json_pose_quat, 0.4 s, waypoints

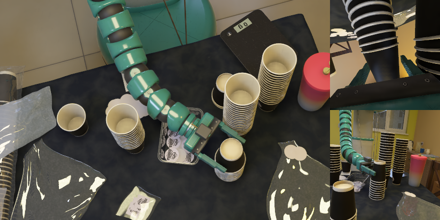R 844 133 147, 70 70 -13, -71 71 0, 85. Camera 1209 -1 1596, -34 -1 -94, 18 98 -8
{"arm": {"position": [0.844, 0.133, 0.147], "rotation": [0.608, -0.289, 0.695, 0.252], "gripper": 0.085}}

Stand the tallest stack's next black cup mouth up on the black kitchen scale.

{"arm": {"position": [0.848, 0.136, 0.141], "rotation": [0.606, -0.289, 0.698, 0.249]}}
